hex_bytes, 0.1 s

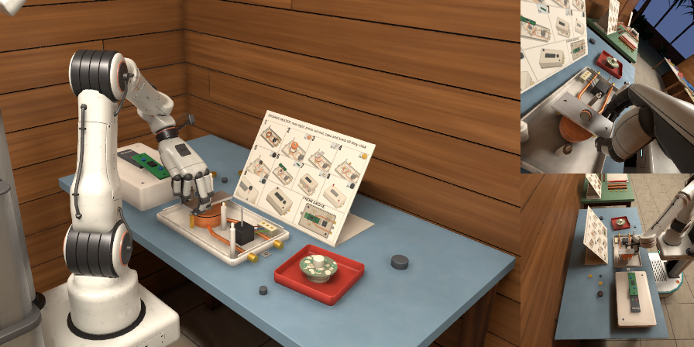R -183 707 1366, -2 100 0, 70 2 -72, 43, tips 21 34 176, 34 99 178, 9 99 178, -15 60 80, -31 60 72. Base. Camera 787, 1 41 91, 100 -2 0

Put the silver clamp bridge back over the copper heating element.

7FE807813800800800CA0800800800800800800800800800800800800800800800800800800
